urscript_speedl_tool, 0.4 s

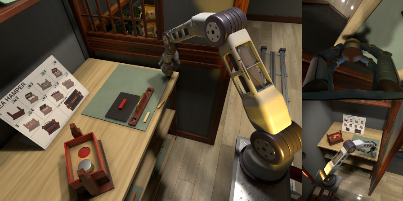R 34 778 996, -7 97 23, -95 0 -30, 38, tips 18 -28 146, 18 26 146, -18 27 146, -18 -28 146. Base. Camera 856, -7 72 69, 100 10 0

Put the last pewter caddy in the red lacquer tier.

speedl(in_tool([0.121, 0.172, -0.091, -0.01, 0.00, -0.02]), a=5)
rq_move(209)
set_thumb([0.000, 0.000, 0.000])
set_index([0.000, 0.000, 0.000])
set_middle([0.000, 0.000, 0.000])
set_ring([0.000, 0.000, 0.000])
set_base([0.000, 0.000, 0.000])
